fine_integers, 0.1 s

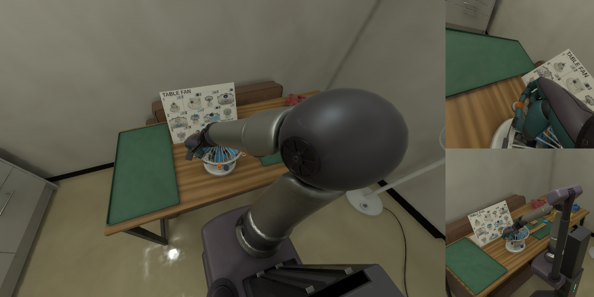R 423 133 162, 3 2 -100, 83 56 4, 4, tips 18 34 106, 18 59 108, 7 45 63, -10 43 56, -22 42 51. Base. Camera 10 131 708, 59 -18 -79, -30 -95 0
42296,13259,16153,14600,27582,516,360,1778,3385,10574,1836,5947,10757,673,4543,6311,-1036,4265,5607,-2201,4154,5104,0,0,0

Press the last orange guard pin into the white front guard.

42209,12893,14504,14635,27610,415,0,2065,5917,8939,2429,3352,8821,675,4545,6302,-1046,4278,5578,-2184,4161,5056,6,10,-1
